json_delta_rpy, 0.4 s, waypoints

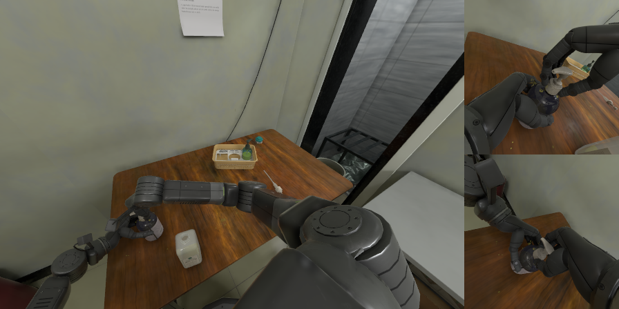R 499 -22 135, 0 0 -100, 94 33 0, 18, tips 16 33 123, 22 68 125, 3 64 124, -13 63 122, -28 65 109. L 501 -26 75, -34 -84 -42, -93 37 0, 62, tips 15 -8 124, 21 -84 125, 4 -86 126, -13 -87 122, -27 -81 109. Base. Head -42 38. Camera 68 -57 673, 57 -53 -63, -67 -74 2

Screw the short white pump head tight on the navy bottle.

{"right": {"rotation": {"roll": -0.4, "pitch": 0.3, "yaw": -19.4}, "grip": 0.04, "thumb": {"thumb_x": 3.0, "thumb_y": 15.3, "thumb_z": -5.7}, "index": {"index_x": -1.3, "index_y": -16.0, "index_z": -4.7}, "middle": {"middle_x": 1.4, "middle_y": -4.9, "middle_z": -1.9}, "ring": {"ring_x": 0.0, "ring_y": -0.1, "ring_z": 0.0}, "little": {"little_x": 0.1, "little_y": -0.1, "little_z": 0.0}}, "left": {"position": {"x": -0.2, "y": -0.3, "z": -0.4}, "rotation": {"roll": 0.2, "pitch": 0.2, "yaw": 0.0}, "grip": 0.50, "thumb": {"thumb_x": 0.4, "thumb_y": -29.2, "thumb_z": -4.0}, "index": {"index_x": -0.9, "index_y": 16.5, "index_z": -2.0}, "middle": {"middle_x": 0.2, "middle_y": 9.8, "middle_z": -1.1}, "ring": {"ring_x": 0.4, "ring_y": 2.5, "ring_z": 0.0}, "little": {"little_x": 0.3, "little_y": 0.8, "little_z": 0.1}}, "base": {"forward": -0.1, "left": 0.4, "turn_left": 0.0}}
